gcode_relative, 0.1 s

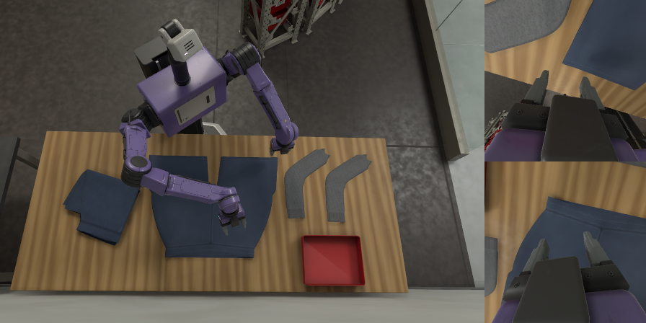R 637 -164 940, 41 -12 -91, -25 -97 2, 70. L 475 214 908, 0 0 -100, -44 -90 0, 63. Base. Camera 763 -280 2274, -24 22 -94, 60 80 4

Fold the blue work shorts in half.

T1 G91 G1 X13.7 Y1.0 Z-7.5 A-0.2 B-1.0 C-0.8 S64.0
T2 G91 G1 X2.3 Y-3.7 Z-5.9 A0.2 B-0.1 C-1.4 S60.0
